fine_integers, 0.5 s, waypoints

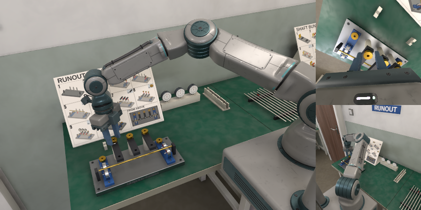R 413 508 120, -8 -7 -99, 64 -77 0, 34. Base. Camera -246 560 668, 79 -28 -55, -37 -93 -6
41308,50766,12049,29145,10629,-1581,3438,0,0,0

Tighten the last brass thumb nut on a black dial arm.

41263,50753,12062,29312,10694,-775,3438,1,1,2
